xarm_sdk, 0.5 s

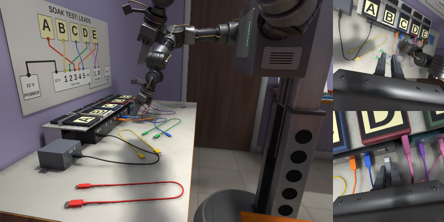R 616 -2 36, 50 0 -87, -1 -100 0, 13. L 502 236 304, 39 -28 -87, 0 -95 31, 14. Base. Camera 314 873 321, 15 -95 -29, -99 -16 2
right.set_servo_cartesian([615.8, -2.1, 36.2, -180.0, -29.8, -0.4])
right.set_gripper_position(99)
left.set_servo_cartesian([501.9, 235.7, 304.4, 160.6, -22.1, 7.4])
left.set_gripper_position(107)
base.move(0.0, 0.0, 0.0)

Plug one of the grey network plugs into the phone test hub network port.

right.set_servo_cartesian([620.5, -2.3, 35.8, -179.9, -29.8, -0.6])
right.set_gripper_position(1)
left.set_servo_cartesian([501.8, 235.6, 304.1, 160.6, -22.1, 7.3])
base.move(0.1, 0.0, 0.0)
